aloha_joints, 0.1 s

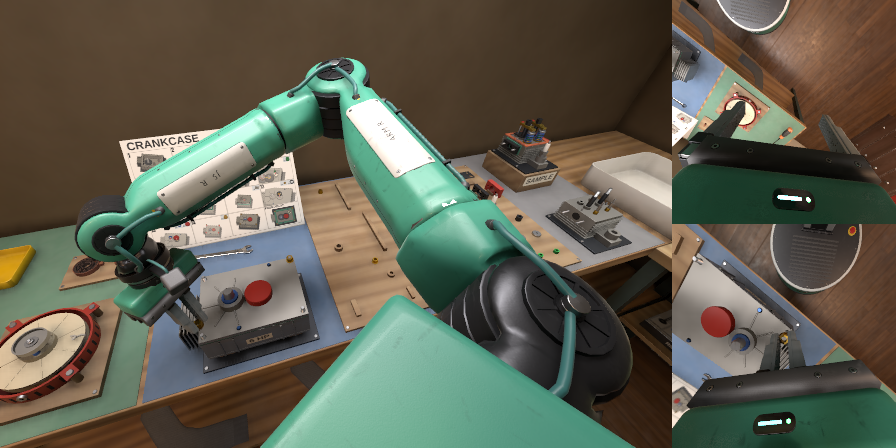R joints 102 29 -107 111 -72 83 -121, 461 -96 136, -23 -9 -97, -31 95 -1, 12. L joints 151 55 -124 108 126 -99 46, 465 318 428, 0 0 -100, 0 100 0, 110. Torso joints 630. Base. Head -49 42. Camera 110 -60 598, 49 -56 -67, -75 -66 0
[2.642, 0.956, -2.159, 1.892, 2.203, -1.725, 0.806, 1.00, 1.779, 0.512, -1.873, 1.942, -1.255, 1.452, -2.106, 0.11, 0.630, 0.000, 0.000, 0.000, -0.849, 0.739]

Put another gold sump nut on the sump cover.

[2.643, 0.957, -2.159, 1.893, 2.203, -1.725, 0.807, 1.00, 1.771, 0.505, -1.873, 1.942, -1.266, 1.440, -2.114, 0.00, 0.631, 0.000, 0.000, 0.001, -0.847, 0.739]
